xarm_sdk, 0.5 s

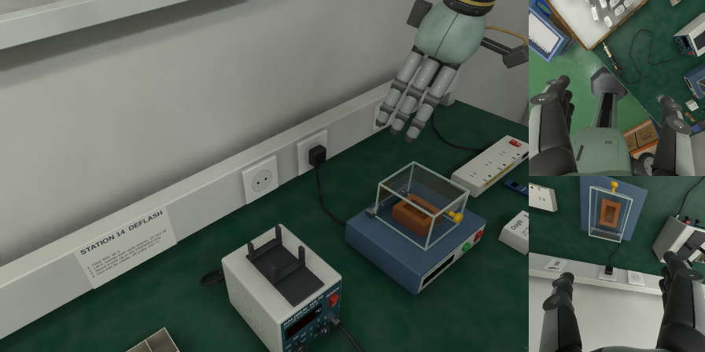R 429 -636 322, 21 -15 -97, 46 89 -4, 126, tips 0 -75 145, 23 74 147, 0 74 147, -23 74 147. L 480 -69 462, 0 0 -100, 0 -100 0, 126, tips 0 76 145, 23 -74 147, 0 -74 147, -23 -74 147. Camera 558 -70 626, 15 -77 -62, -99 -14 -7
right.set_servo_cartesian([428.7, -635.9, 322.4, -177.8, 14.8, 153.3])
right.set_gripper_position(850)
right.move_thumb(0.0, -75.3, 145.1)
right.move_index(23.0, 73.7, 146.7)
right.move_middle(0.0, 73.7, 146.7)
right.move_ring(-23.0, 73.7, 146.7)
left.set_servo_cartesian([480.2, -69.2, 462.5, -179.9, 0.1, 0.0])
left.set_gripper_position(850)
left.move_thumb(0.0, 75.7, 144.9)
left.move_index(23.0, -74.1, 146.5)
left.move_middle(0.0, -74.1, 146.5)
left.move_ring(-23.0, -74.1, 146.5)

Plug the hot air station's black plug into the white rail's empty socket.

right.set_servo_cartesian([509.9, -659.1, 272.1, -199.4, 30.2, 115.8])
right.move_ring(-23.0, 73.6, 146.8)
left.set_servo_cartesian([480.4, -69.0, 462.1, -179.9, 0.1, 0.0])
